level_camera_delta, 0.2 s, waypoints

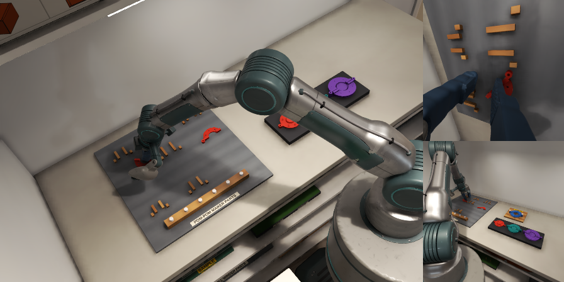R -326 1044 774, -31 92 24, 22 31 -92, 30. Base. Camera 1074, -9 78 61, 99 11 0

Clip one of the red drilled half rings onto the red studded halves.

R501501484500500500500 B500500500
